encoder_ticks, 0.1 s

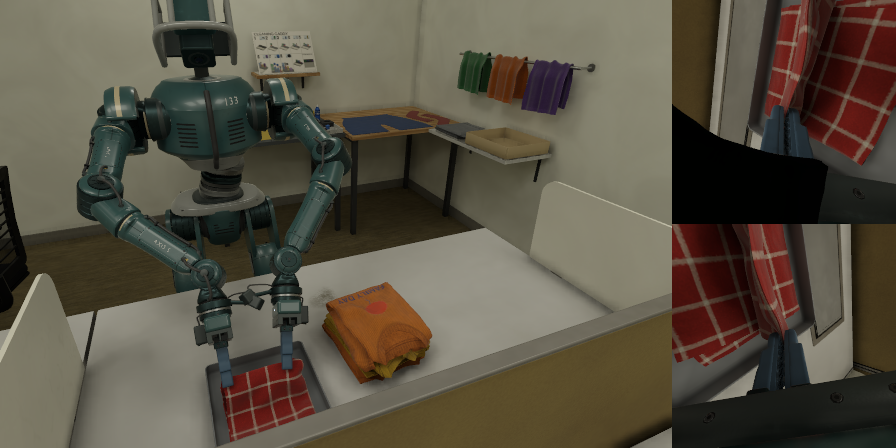R joints 73 10 -107 56 38 -44 -12, 679 -69 80, 69 0 -72, 72 2 69, 4. L joints 79 10 -120 58 -135 27 -5, 677 49 80, 68 -20 -71, -72 0 -69, 3. Torso joints 428. Base. Camera 1276 -63 706, -83 31 -46, 35 94 0
2882,2159,835,2685,2479,1544,1912,4,2949,2164,684,2703,516,2357,1988,3,428,0,0,2048

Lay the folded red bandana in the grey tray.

2872,2167,832,2706,2476,1534,1921,3,2944,2170,676,2719,521,2357,1996,0,428,0,0,2048
